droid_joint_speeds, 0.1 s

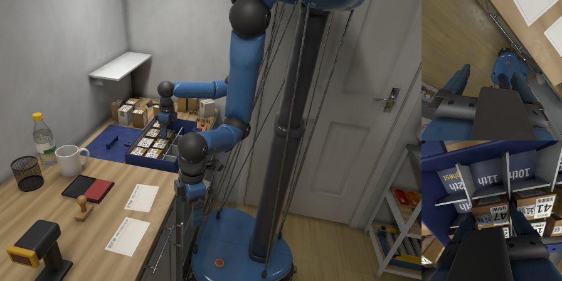R joints -30 6 90 0 -96 -150, 419 -20 910, 0 0 -100, 0 100 0, 79. L joints 75 -6 119 0 -113 -40, 160 510 1000, 0 0 -100, 56 -83 0, 94. Torso joints 833. Base. Camera 11 1117 1639, 14 -83 -53, -98 -21 6

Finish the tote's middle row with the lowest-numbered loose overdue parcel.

[0.01, -0.02, 0.31, 0.00, -0.29, 0.07, 0.12, 0.00, 0.00, 0.00, 0.00, 0.00, 0.00, 0.00, -0.001, 0.000, 0.000, 0.00]
